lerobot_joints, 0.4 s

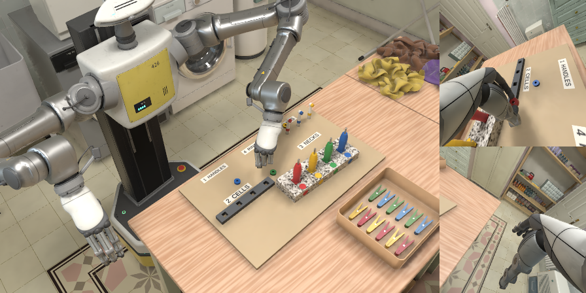R joints 47 96 -19 100 -95 82 -149, 553 -454 249, 0 0 -100, 98 -17 0, 104, tips 9 -10 133, 25 112 135, 7 113 135, -11 113 131. L joints 95 66 -98 125 77 -30 27, 581 86 75, 2 -4 -100, -47 88 -4, 7, tips 17 -32 122, 18 -65 124, 7 -47 76, -11 -43 67. Torso joints 619. Base. Camera 1128 -572 1076, -51 45 -73, 70 71 -6
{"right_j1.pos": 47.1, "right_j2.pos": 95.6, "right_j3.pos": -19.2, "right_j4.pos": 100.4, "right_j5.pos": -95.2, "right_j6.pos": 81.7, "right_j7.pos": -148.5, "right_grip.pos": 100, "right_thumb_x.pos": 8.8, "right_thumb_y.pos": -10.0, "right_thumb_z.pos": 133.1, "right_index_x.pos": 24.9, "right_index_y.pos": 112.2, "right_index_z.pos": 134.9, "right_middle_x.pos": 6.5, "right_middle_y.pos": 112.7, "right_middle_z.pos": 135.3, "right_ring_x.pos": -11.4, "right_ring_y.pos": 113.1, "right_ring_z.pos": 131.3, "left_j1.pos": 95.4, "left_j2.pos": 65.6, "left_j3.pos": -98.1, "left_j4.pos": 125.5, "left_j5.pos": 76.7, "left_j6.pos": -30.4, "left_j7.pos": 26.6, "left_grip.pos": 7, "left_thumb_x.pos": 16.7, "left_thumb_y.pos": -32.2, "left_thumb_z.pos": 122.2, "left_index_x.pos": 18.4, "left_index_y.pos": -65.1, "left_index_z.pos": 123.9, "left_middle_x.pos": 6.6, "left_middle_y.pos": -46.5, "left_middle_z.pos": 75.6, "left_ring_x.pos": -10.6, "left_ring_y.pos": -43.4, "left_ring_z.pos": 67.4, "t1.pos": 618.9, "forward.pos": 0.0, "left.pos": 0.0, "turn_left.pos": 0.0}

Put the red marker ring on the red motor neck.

{"right_j1.pos": 46.9, "right_j2.pos": 95.6, "right_j3.pos": -19.2, "right_j4.pos": 100.4, "right_j5.pos": -95.2, "right_j6.pos": 81.6, "right_j7.pos": -148.5, "right_grip.pos": 100, "right_thumb_x.pos": 8.8, "right_thumb_y.pos": -9.9, "right_thumb_z.pos": 133.1, "right_index_x.pos": 24.9, "right_index_y.pos": 112.2, "right_index_z.pos": 134.9, "right_middle_x.pos": 6.5, "right_middle_y.pos": 112.7, "right_middle_z.pos": 135.4, "right_ring_x.pos": -11.4, "right_ring_y.pos": 113.0, "right_ring_z.pos": 131.4, "left_j1.pos": 100.9, "left_j2.pos": 64.0, "left_j3.pos": -93.1, "left_j4.pos": 110.9, "left_j5.pos": 103.4, "left_j6.pos": -36.6, "left_j7.pos": 4.0, "left_grip.pos": 0, "left_thumb_x.pos": 16.6, "left_thumb_y.pos": -34.9, "left_thumb_z.pos": 121.3, "left_index_x.pos": 18.7, "left_index_y.pos": -61.7, "left_index_z.pos": 122.8, "left_middle_x.pos": 6.6, "left_middle_y.pos": -47.1, "left_middle_z.pos": 73.0, "left_ring_x.pos": -10.6, "left_ring_y.pos": -44.4, "left_ring_z.pos": 65.0, "t1.pos": 619.7, "forward.pos": -0.1, "left.pos": 0.0, "turn_left.pos": 0.0}
